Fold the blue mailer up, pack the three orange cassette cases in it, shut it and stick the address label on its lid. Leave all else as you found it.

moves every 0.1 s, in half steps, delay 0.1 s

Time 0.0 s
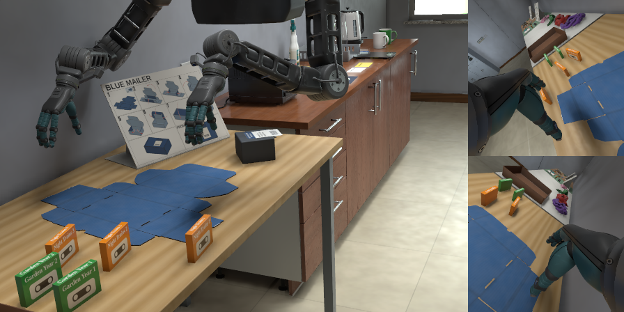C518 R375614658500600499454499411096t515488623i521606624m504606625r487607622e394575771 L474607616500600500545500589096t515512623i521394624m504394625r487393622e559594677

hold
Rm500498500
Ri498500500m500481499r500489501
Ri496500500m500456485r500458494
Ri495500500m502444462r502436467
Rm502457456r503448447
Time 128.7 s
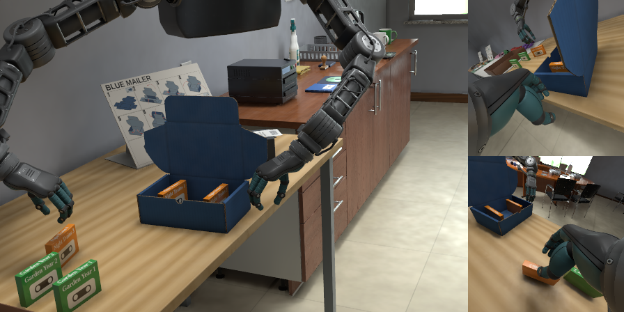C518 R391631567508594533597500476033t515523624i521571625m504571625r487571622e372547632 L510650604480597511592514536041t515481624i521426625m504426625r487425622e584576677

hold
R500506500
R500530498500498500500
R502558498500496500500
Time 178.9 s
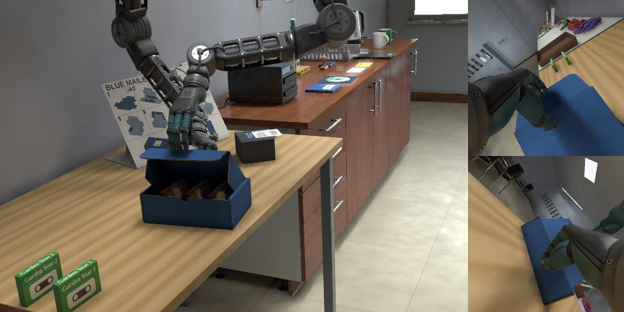C518 R468649654480579443550458425000t515540625i517554626m506543574r490540566e417555742 L461612615495599487533513593066t515493624i521413625m504413625r488412622e562553653

Rt502521491i503479491
Rt501511496i501489496m500500497r500500497
Rt500503499i499497499m500500497r500500497
Rm500500497r500500497
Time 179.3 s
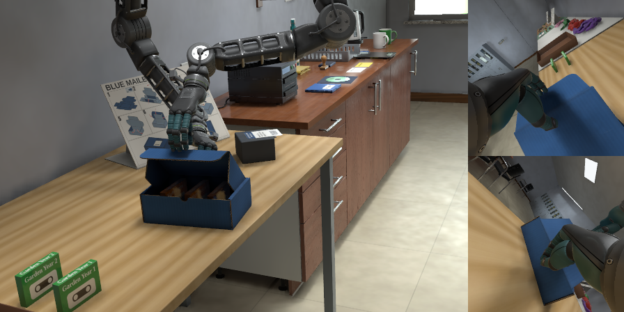C518 R468649654480579443550458425000t514543624i518552626m506544571r490540563e417555742 L461612615495599487533513593066t515493624i521413625m504413625r488412622e562553653

R502504489i501497499m500500497r500500497 L500506500494500501500
R504508475t501503498m500500498r500501498 L500514502489498504500
R504510467 L503520504487498504500
R505510469r500501500 L501522504485500505500
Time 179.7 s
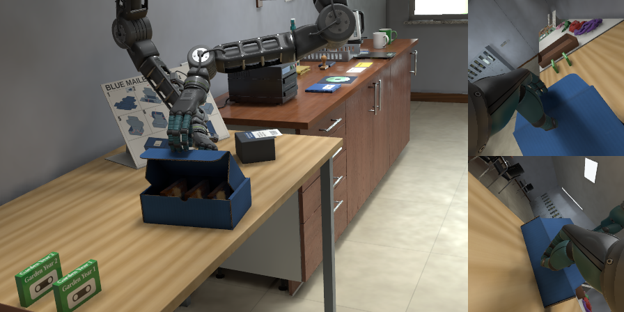C518 R468650650480579442550458425000t514541624i517553626m506544568r490541560e419556738 L461614615494598482532519593066t515494624i521413625m504413625r488412622e562554655

R504508477500498500500r500500501 L498524500502500500500e493500497
R502504489m500500501 L497528492529500491500e482494479
R497500494 L496530487542500487500
L497530492544500484500
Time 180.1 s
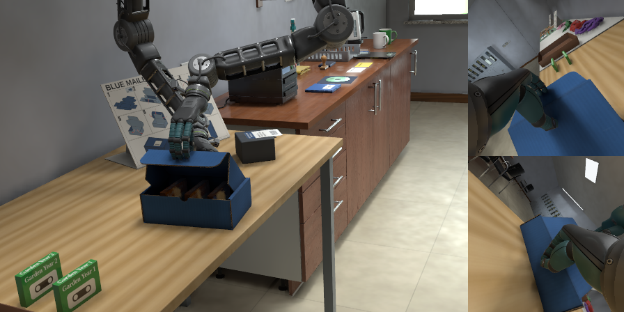C518 R469651647481579442551458425000t514541624i517552626m506544568r490541560e420557736 L461619614496599487532514594066t515494624i521413625m504412625r488412622e560553653

L501526504534500488500
L502522514521500494500m500503500
L508522521508500499500
L508520523496500501500
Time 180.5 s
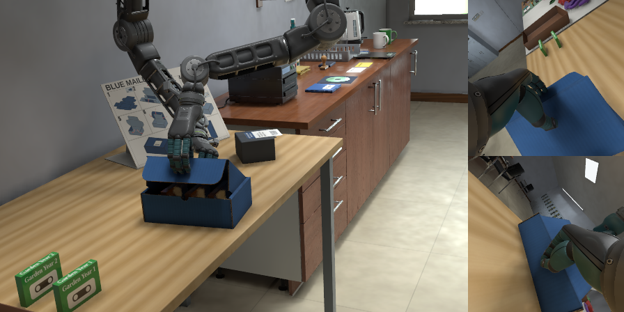C518 R469651646481579442551458425000t514541624i517552626m506544568r490541560e419557736 L461625615504599512532488594067t515494624i521412625m504411625r488412622e555553651

L508520523490500502500m500504500
L508520525490500504500
Ri500498499 L507522517494500503500i500503500
L503524506500500500500i500503501m500505500
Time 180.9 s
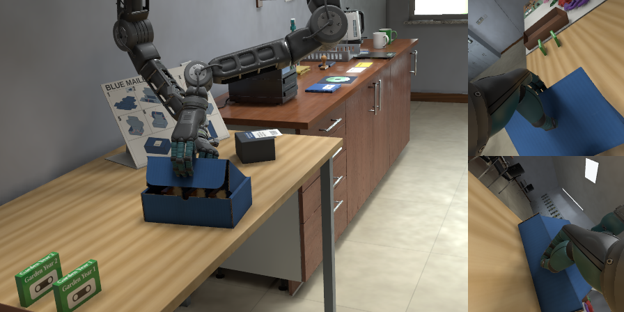C518 R469651646481579442551458425000t514541624i518552626m506544568r490541560e419557736 L463628619502600506533494594068t515494624i521411625m504411625r488412622e557554654

L499526496508500497500
L496526490515500495500i500504501m500505500
Rt500503499 L496524487521500492500
L495522485525500492500t500497500i500501500m500502500r500504500
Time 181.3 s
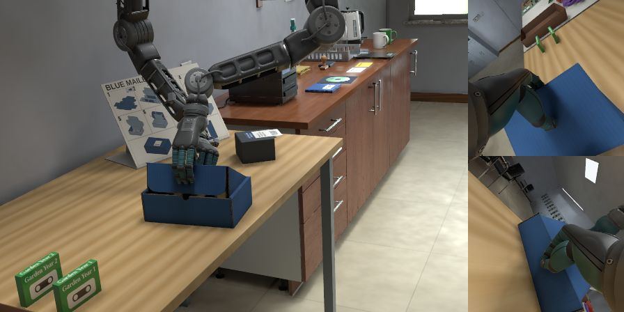C518 R469651646481579442551458425000t514541624i517552625m506544568r490541560e419557736 L462633618504599511533489594067t515494624i521412626m504412625r488412622e554554654

L494514489519500493500t500492500i500501500e474490478
L497506496510500496500t500491500
L500502500i500503500m500502500r500501500
Lt501493500m500503500
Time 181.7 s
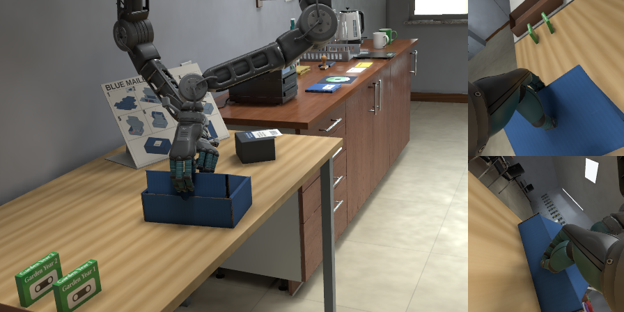C518 R469651646481579442551458425000t514540624i517551625m506544568r490541560e419557736 L462636616508597523532475592065t515492624i521412626m504413625r488414622e549552650

Ri501499500 Lt501495500m500502500
L500500502492498503500t500498500i500501500m500501500
L501498506483498507500t500501500i500499500m500499500r500499500
L501496508479500508500t500503500i500497500m500497500r500497500
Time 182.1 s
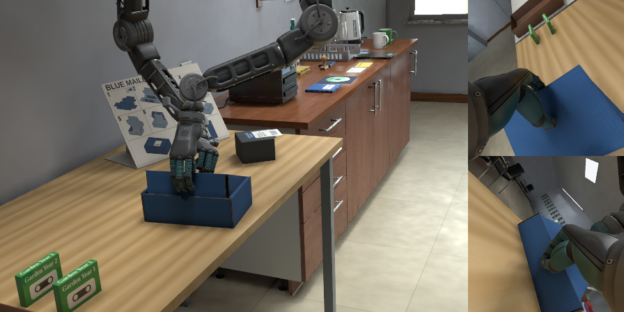C518 R469651646481579442551458425000t514540624i518551625m506544568r490541560e419557736 L462635616507598520531479593065t515492624i521412626m504412625r488414622e550552650

L501498506477500508500t500505500i500495500m500495500r500495500
L502500502475498508500t501513500i500491500m500491500r500490500
L502500498473498509500t501513500i500494500m500493500
L499502496473500509500t501512500m500496500
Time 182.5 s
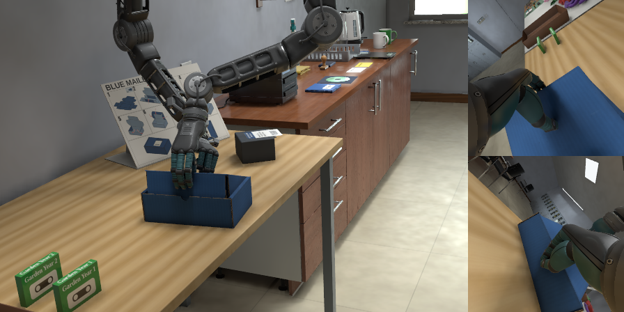C518 R469651646481579442551458425000t514540624i518552625m506544568r490541560e419557736 L462634616501600504532496595080t514500624i521405626m504405625r487406622e553554654

L499504494473500509500t501506499
L501514496475498506500
L502522500479500506500t501500500
L500524500485500505500t501498500
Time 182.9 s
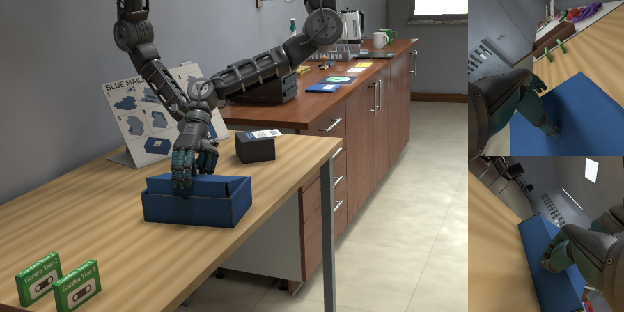C518 R469651646481579442551458425000t514540624i518552626m506544568r490541560e419557736 L461636615496599487531514594090t515508624i521404626m504403625r487403622e554555657

L500522500490500504500
L500514502t501497500
Lt501496501
Lt501495501
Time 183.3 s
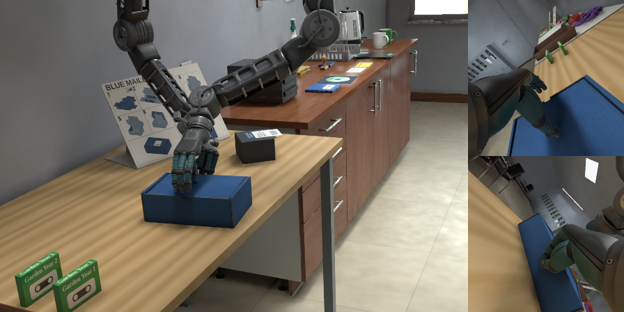C518 R469651646481579442551458425000t514540624i518552626m506544568r490541560e419557736 L461639615494598482531519593089t515508623i521404626m504403625r487403622e553556659

Rt501503499 Lt501495501
Lt501493501i500501500m500502500r500502500
R491486518 L502494498t501485501i500510500m500512500r500511500e503498493
R479468542 L501480496i500510500r500511500
R472458560 L498468498t500488500i500510500m500512500r500511500
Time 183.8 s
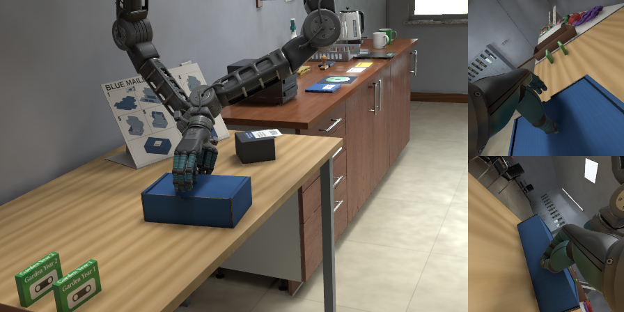C518 R468649649481579442551458425000t515541623i518552626m506544568r490541560e418557737 L461638615494598482531519593073t515498625i521409626m504410626r487409622e553556659

R472454562500502500500 L498466500t500490500i500510500m500512500r500511500
R471448554502506498500e467464569 L502464502t500490500i500510500m500512500r500512500
R465442547503510493500t500503499i499497499e471460568 L507462505t500490500i500510500m500512500r500512500
R455436520506522487500 L520466523505504493500t500491500i500507500m500506500r500505500
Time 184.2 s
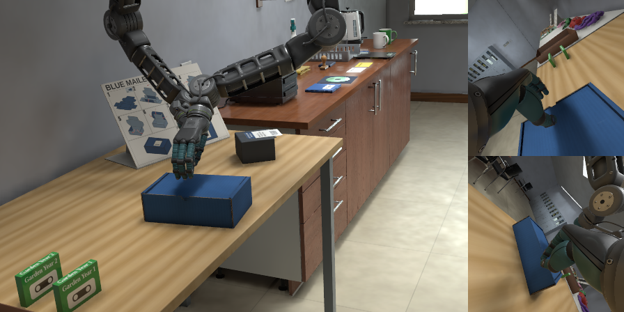C518 R460637663481581444547458422000t514541623i518552626m506544568r490541560e408547756 L462629615494598481531520593044t515483625i521423626m504426626r487425622e558555658

R438430484510536478500i500497499 L537472540513508482500t500492500i500507500m500504500r500505500
R432434461514540475500 L549478548526514465500t500497500e528490483
R431444455512536478500 L547484551542524450500t500500499
R433452453509532480500 L548488553554534446500t500499500
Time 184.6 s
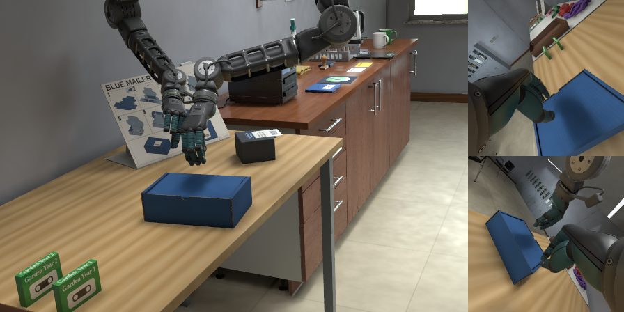C518 R448625659482588456521460411000t514541623i518552626m506544568r490541560e408542764 L470625624511599495540500592032t515477625i521430626m504430626r487430622e564554656

R433456455509530482500e487498496 L553492560559540451500
R435458454511528482500 L562494566562544461500
R433460455511530482500 L569496569566546470500
R440464458511530482500 L573498573568548484500
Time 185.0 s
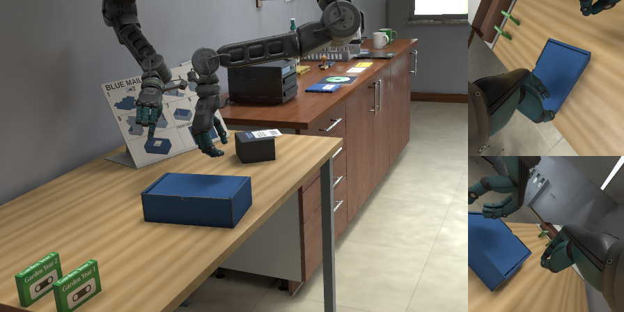C518 R433615649486593466495465406000t514541623i518552626m506544568r490541560e406541764 L484623639546584527556449565031t515476625i521430626m504430626r487430622e564551650

R447470462509528482500 L579500580570550496500
R458476469507522485500 L584502585569548511500
R468482477505514491500 L584502585569546523500
R479488485503508495500 L588502586565542536500
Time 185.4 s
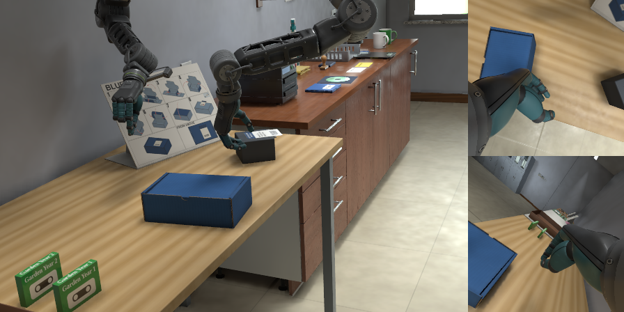C518 R423609642492596474474473407000t514541623i518552626m506544568r490541560e401542759 L502622657560567545571430509031t515476625i521430626m504430626r487430622e574548649

R486494492 L588504586559536547500
R495498497 L589506584553530558500
L587506580546524565500
L584508575535516573500
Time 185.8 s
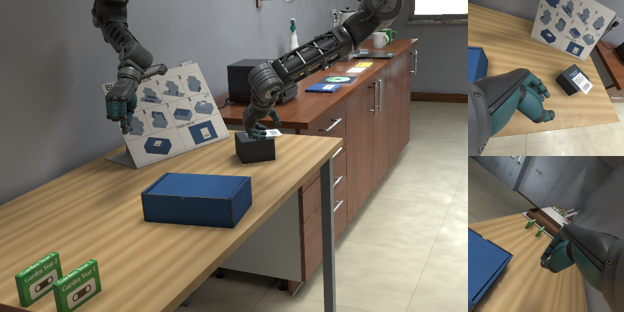C518 R421608640493597475472474408000t514541623i518552626m506544568r490541560e399543757 L521622676549566557587467463031t515476625i521430626m504430626r487430622e592543655

Rt501504499 L579510570525508577500
L571512561515500579500
L564514554504494581500
Rt501503499 L557514547493488580500e537480573
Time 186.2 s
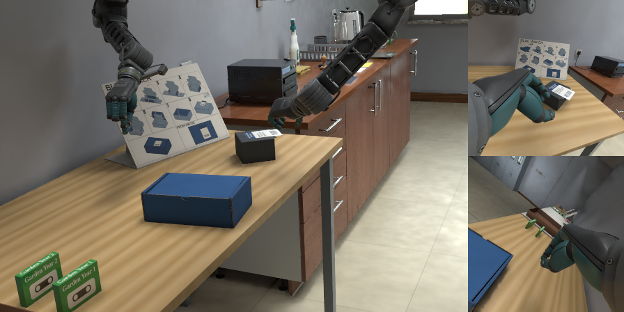C518 R421608640493597475472474408000t514541623i518552626m506544568r490541560e399543757 L535624691511573567587525458031t515476625i521430626m504430626r487430622e607535666

L552516542483482580500
L541518536472476576500
L528520524463470571500
L517516515469474554500
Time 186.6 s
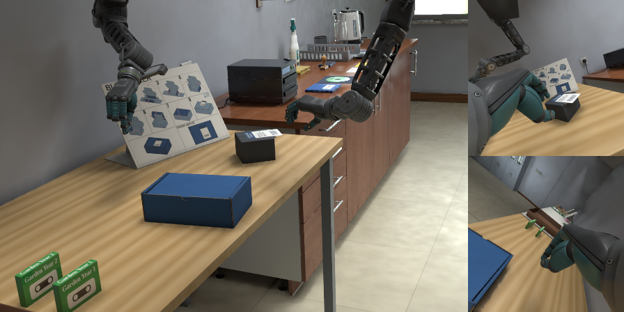C518 R421608640493597475472474408000t514541623i518552626m506544568r490541560e399543757 L544627699458574553566565462031t515476625i521430626m504430626r487430622e613532681

L505508507482488525500
L500504500
hold
L500500500
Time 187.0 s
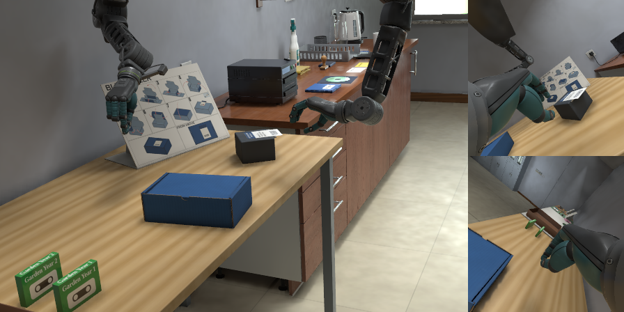C518 R421608640493597475472474408000t514541623i518552626m506544568r490541560e399543757 L544629700441570541557572460031t515476625i521430626m504430626r487430622e612533689

B500500503
B500500511
B500500522
B500500533
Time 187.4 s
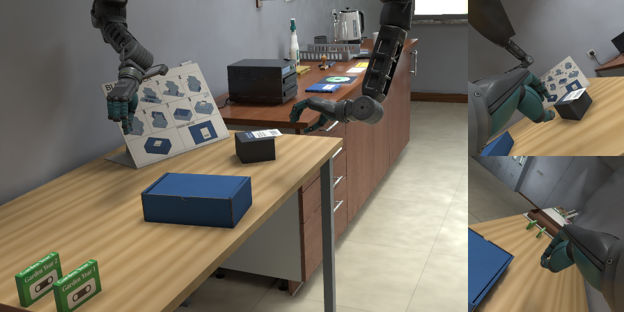C518 R422608639493597475474474407000t514541623i518552626m506544568r490541560e398543756 L545629701440570540558572461031t515476625i521430626m504430626r487430622e612533690

B500500544
B500500554
B500500562
B500500568
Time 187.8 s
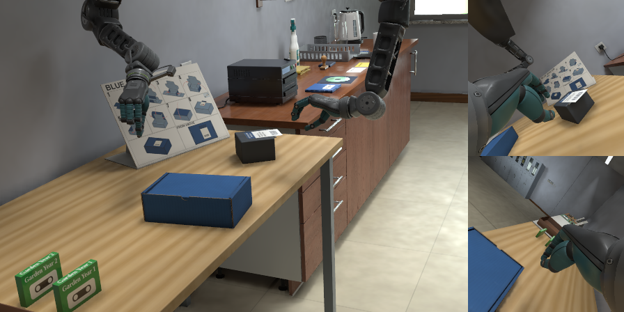C518 R433608629497597474487474404000t514541623i518552626m506544568r490541560e394543744 L546629708435570531563572470031t515476625i521430626m504430626r487430622e614533705

B500500573
B500500576
B500500578
B500500578
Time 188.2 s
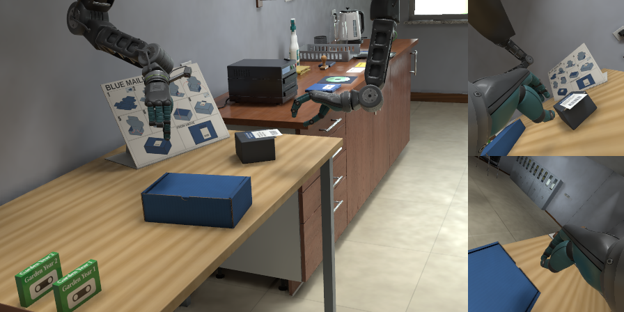C518 R456608616503597474512474404000t514541623i518552626m506544568r490541560e389543715 L545629721430570514569572486031t515476625i521430626m504430626r487430622e611533738

B500500577
B500500573
B500500567
B500500559
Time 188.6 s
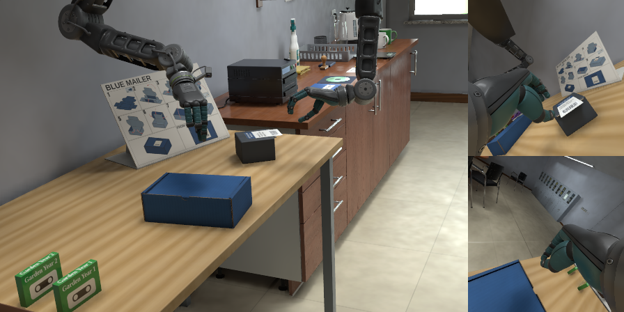C518 R476608611508597476530474408000t514541623i518552626m506544568r490541560e390543696 L542629731428570500570572500031t515476625i521430626m504430626r487430622e605533757

B500500551
B500500542
B500500532
B500500520
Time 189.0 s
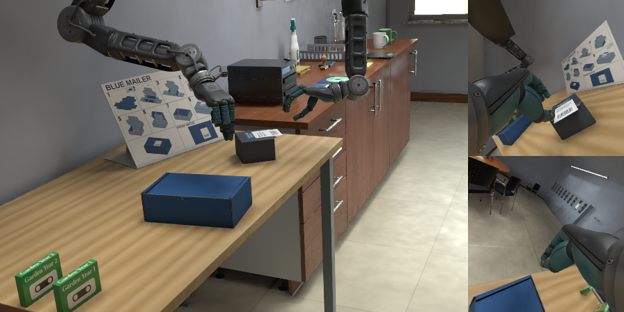C518 R490608609512597477543474414000t514541623i518552626m506544568r490541560e394543680 L539629737429570489569572510031t515476625i521430626m504430626r487430622e596533774

B500500509
hold
hold
L496526501
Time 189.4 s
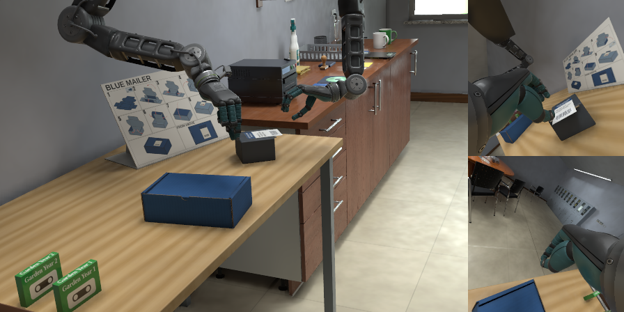C518 R493608609512597477546474415000t514541623i518552626m506544568r490541560e395543676 L538629738430570487569572512031t515476625i521430626m504430626r487430622e594533778

L490552504500502500500
L484562503
L486558502500502500500
L475544498500502500500
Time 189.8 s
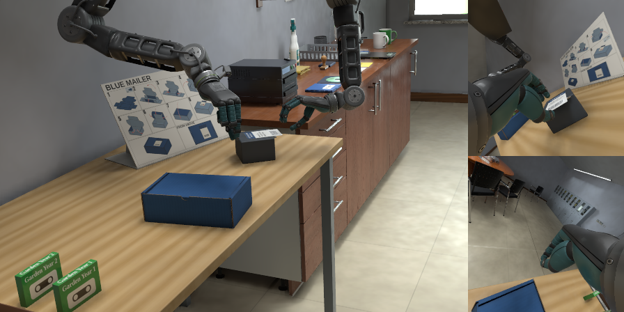C518 R493608609512597477546474415000t514541623i518552626m506544568r490541560e395543676 L536639739429570488569572512031t515476625i521430626m504430626r487430622e588540773

L461526495
L456512493
L462504494
L479500495
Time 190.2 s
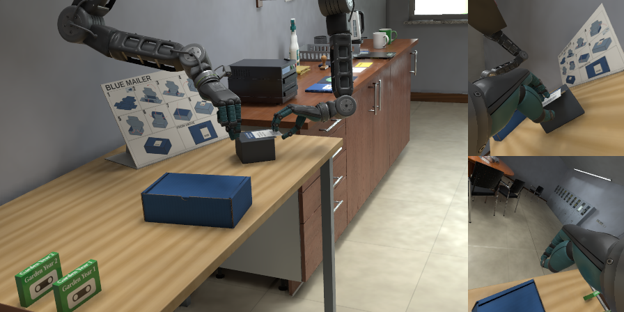C518 R493608609512597477546474415000t514541623i518552626m506544568r490541560e395543676 L528645738429569488568572511031t515476625i521430626m504430626r487430622e582545769

L492498499
hold
hold
Lt500495500i500507500m500505500r500506500
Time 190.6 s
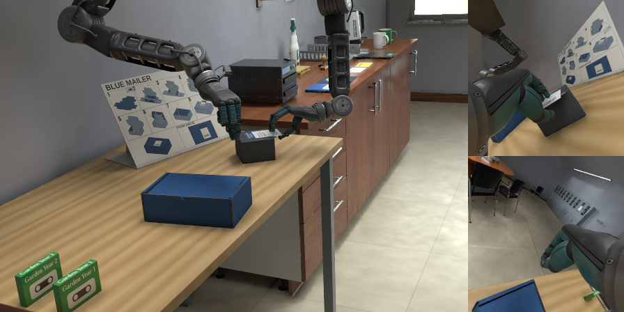C518 R493608609512597477546474415000t514541623i518552626m506544568r490541560e395543676 L526644738429570489569572511031t515476625i521430626m504430626r487430622e581546770

hold
Lt500495500i500507500m500506500r500506500
Lt499495500i500507500m500506500r500506500
Lt499495500i500507500m500506500r500506500
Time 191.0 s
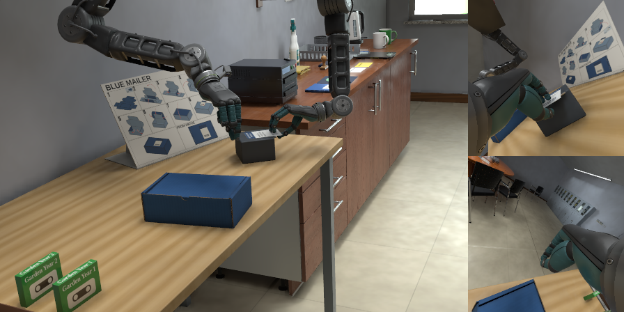C518 R493608609512597477546474415000t514541623i518552626m506544568r490541560e395543676 L526644738429570488569572511020t516471625i521437626m504436626r487436622e581546770

Lt500495500i500507500m500506500r500506500
Lt500495500i500503499m500506500r500506500
Lt500495500m500501500r500506500
Lt500494500r500506499
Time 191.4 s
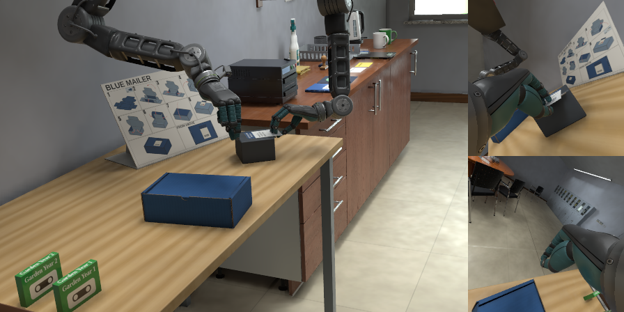C518 R493608609512597477546474415000t514541623i518552626m506544568r490541560e395543676 L526644738429569488568572511010t515467625i521442626m504441627r487444622e581545770

Lt500496499i500503499m500503498r500505499
Lt501492497i499506498m500505498r500503499
L498502498t501491496i499507498
Lt501491497
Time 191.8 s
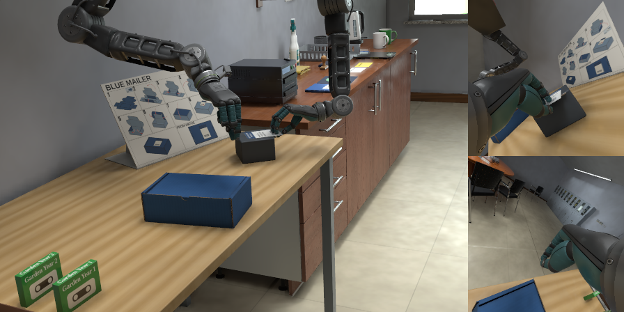C518 R493608609512597477546474415000t514541623i518552626m506544568r490541560e395543676 L526644738429569488568572511008t515465625i521444625m504442626r487446622e581545770

hold
L500502498
L500500498
L500498498t501493498i500506498
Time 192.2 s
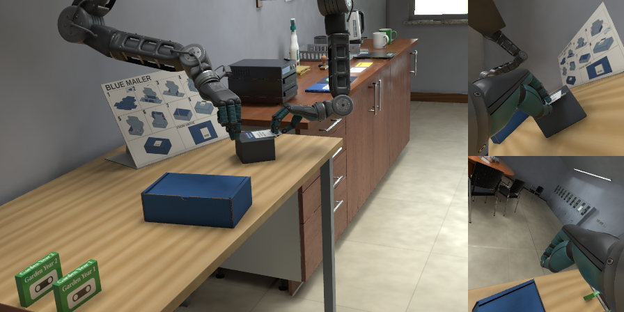C518 R493608609512597477546474415000t514541623i518552626m506544568r490541560e395543676 L526644738429569488568572511005t515463624i521444625m504442626r487446622e581545770

L500498498t501492498m501504499r501503499
L500498498t501492498i500507498
L500498500t501492497r501503499
Li499508497m500504498
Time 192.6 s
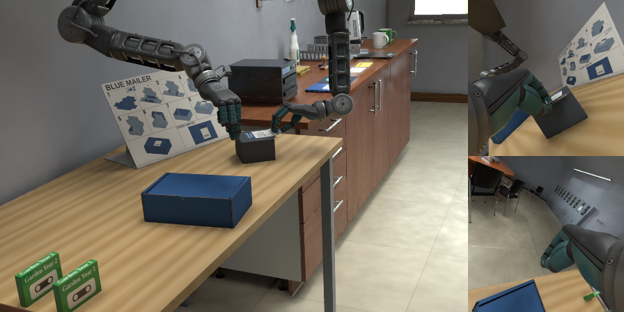C518 R493608609512597477546474415000t514541623i518552626m506544568r490541560e395543676 L526643738429569488568572511000t515460623i521445625m504444625r488447622e582545771

L500502500
hold
L502500500t501493498
L502490500
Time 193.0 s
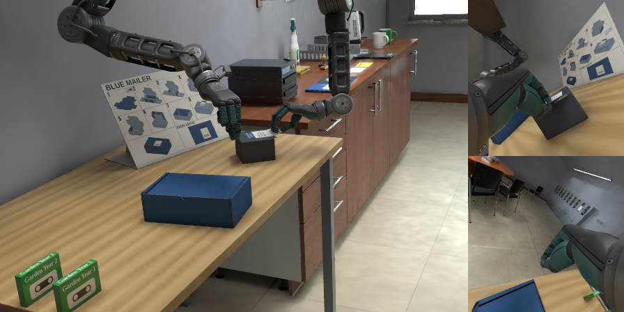C518 R493608609512597477546474415000t514541623i518552626m506544568r490541560e395543676 L526643738429569488568572511000t515460623i520446625m504445625r488448622e582545771

L504480499e520484513
L511470502m500501500
L515460504i500506498
L515448504t500494498
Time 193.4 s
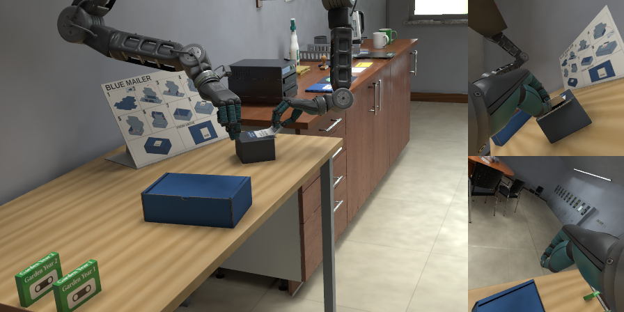C518 R493608609512597477546474415000t514541623i518552626m506544568r490541560e395543676 L527638738429570488569572511000t515459623i520448624m504446625r488450621e585541773

L513438502m500502499
L515430504
L515426504
L513424504e546440521
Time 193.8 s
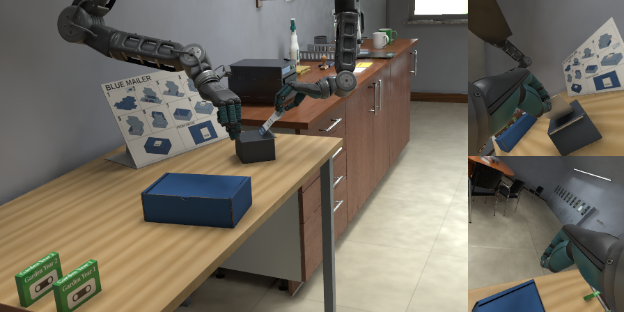C518 R493608609512597477546474415000t514541623i518552626m506544568r490541560e395543676 L530624739429570489569571511000t515459623i521448624m504446625r488450621e593531781

L513430502
L508456501500500502500
hold
hold
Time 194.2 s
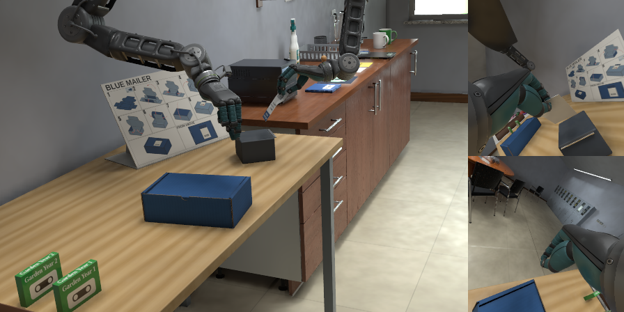C518 R493608609512597477546474415000t514541623i518552626m506544568r490541560e395543676 L533612739429570489569572511000t515459623i521448624m504446625r488450621e601520784

hold
hold
B500500497
B500500492
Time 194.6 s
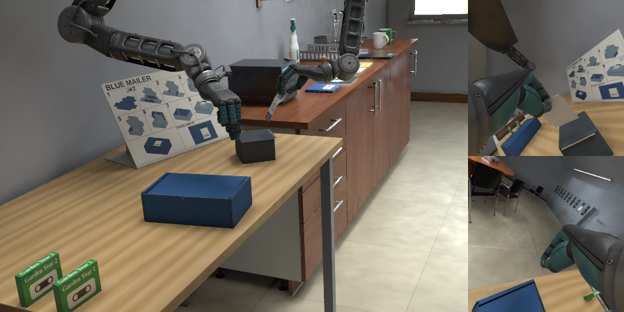C518 R493608609512597477545474415000t514541623i518552626m506544568r490541560e395543676 L532612739429569489569572511000t515459623i521448624m504446625r488450621e601520784

L500500500 B500500485
B501500479
B501499473
B500499467
